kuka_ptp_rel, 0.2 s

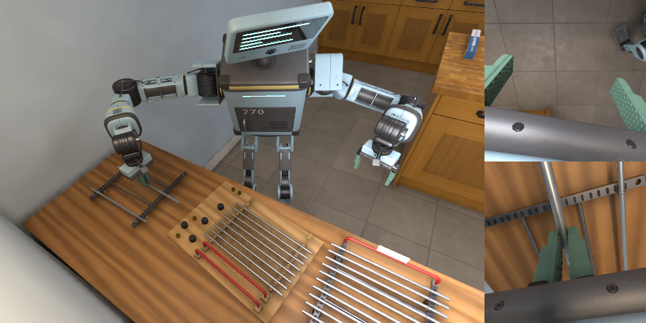R joints 132 76 -110 103 -86 86 -35, 455 -460 959, 0 0 -100, 88 -48 0, 9. L joints 65 71 -27 120 85 -110 -1, 399 402 980, 0 0 -100, -64 -76 0, 110. Torso joints 426. Base. Camera 1102 53 1754, -69 -12 -71, -10 99 -8

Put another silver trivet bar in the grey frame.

R: PTP_REL {A1 -0.79, A2 4.05, A3 1.51, A4 -6.13, A5 -0.59, A6 1.38, A7 -10.73}
R: GRIP(0.0)
L: PTP_REL {A1 0.07, A2 -0.04, A3 0.00, A4 -0.03, A5 0.00, A6 -0.06, A7 0.00}
